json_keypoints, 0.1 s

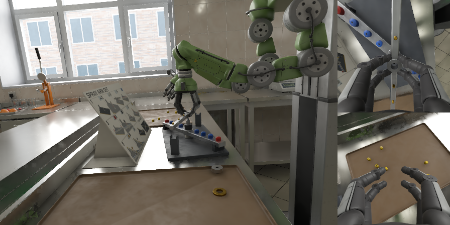R 577 -351 147, 56 -23 -79, -39 -92 0, 34, tips 18 -25 147, 18 25 147, -18 25 147, -18 -25 147. L 489 76 126, 0 0 -100, -94 33 0, 10, tips 19 14 145, 18 -11 145, -18 -11 145, -18 14 146. Base. Camera 537 1016 327, 3 -98 -20, -100 -2 -7
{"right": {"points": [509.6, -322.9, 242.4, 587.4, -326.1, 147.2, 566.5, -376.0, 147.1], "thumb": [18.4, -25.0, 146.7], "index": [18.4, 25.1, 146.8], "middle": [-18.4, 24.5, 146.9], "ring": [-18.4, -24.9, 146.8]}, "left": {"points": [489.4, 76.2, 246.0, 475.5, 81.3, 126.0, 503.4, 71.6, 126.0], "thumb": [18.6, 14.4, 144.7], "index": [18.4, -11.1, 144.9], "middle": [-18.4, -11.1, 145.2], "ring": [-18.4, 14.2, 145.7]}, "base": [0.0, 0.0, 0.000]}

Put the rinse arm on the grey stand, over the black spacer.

{"right": {"points": [509.4, -322.8, 242.5, 587.2, -326.1, 147.3, 566.4, -375.9, 147.3], "thumb": [18.4, -25.5, 146.7], "index": [18.4, 25.0, 146.9], "middle": [-18.4, 24.6, 146.9], "ring": [-18.4, -25.0, 146.8]}, "left": {"points": [488.9, 76.8, 233.4, 479.7, 80.3, 113.4, 498.6, 73.8, 113.5], "thumb": [18.4, -7.7, 133.4], "index": [18.4, 21.3, 124.5], "middle": [-18.4, 23.8, 123.3], "ring": [-18.4, -22.5, 123.8]}, "base": [0.0, 0.1, 0.000]}
